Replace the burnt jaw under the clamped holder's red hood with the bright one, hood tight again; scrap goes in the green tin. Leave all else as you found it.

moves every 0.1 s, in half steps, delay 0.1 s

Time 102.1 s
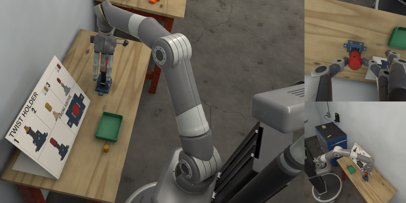C551 R481742490500600500493500400036t500469675i530595677m500528678r470595676e540648415

R500500500500600498500
R500498500500606500500t500499500i500510495m500503500r500510495
R500500500500606500500t500499500i500517491r500517491
R502500500500604500500i500522486m500502500r500517490
R500500500500604500500i500518487r500516489
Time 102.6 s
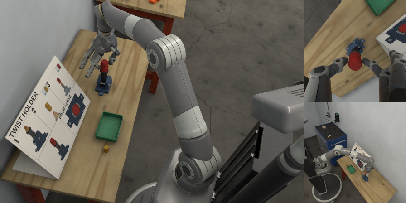C551 R481742490500600500414500450043t500466675i530607671m500532678r470607670e536648412

R500500500500606500500i500512491r500514490e473504482
R500498500500606500500i500508494r500511492
R500500498500604500500i500504496r500506495
R500500500500604500500i500502498r500502498
R500500500500604500500i500503497r500502498
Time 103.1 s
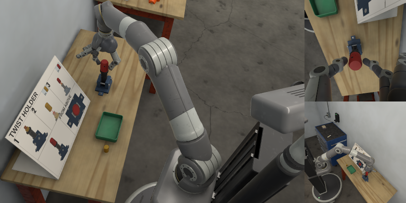C551 R481742490500600500412500547044t500466675i530622660m500533678r470623659e529649408

R500500500500604500500
R502500500500606500500
R500500500500604500500
R500500498500604500500
R500500498500604500500
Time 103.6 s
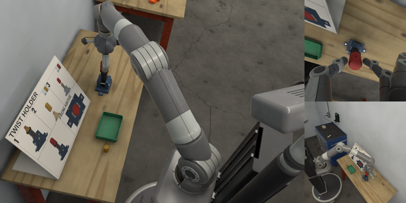C551 R481742490500600500494500600044t500466675i530623659m500533678r470623659e523651404

R500500500500604500500
R500500500500604500500
R500502500500604500500e468520484
R500500500500604500500
R500500500500606500500
